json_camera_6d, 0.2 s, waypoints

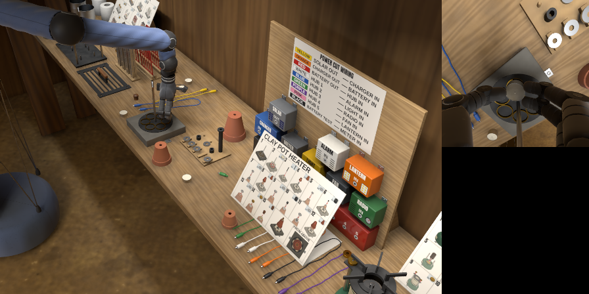R -240 -150 2331, -8 77 64, -14 62 -77, 27, tips 0 -27 159, 15 23 160, -15 23 160. Base. Camera 1439, 1 -78 -63
{"arm": {"position": [-0.240, -0.150, 2.331], "rotation": [0.988, 0.147, -0.055, -0.136, 0.624, -0.769], "gripper": 0.027, "thumb": [0.000, -0.027, 0.159], "index": [0.015, 0.023, 0.160], "middle": [-0.015, 0.023, 0.160]}, "base": [0.000, 0.000, 0.000]}

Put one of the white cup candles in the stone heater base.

{"arm": {"position": [-0.250, -0.141, 2.337], "rotation": [0.986, 0.155, -0.064, -0.148, 0.622, -0.769], "gripper": 0.013, "thumb": [0.000, -0.021, 0.156], "index": [0.015, 0.018, 0.158], "middle": [-0.015, 0.019, 0.159]}, "base": [0.000, 0.000, 0.000]}
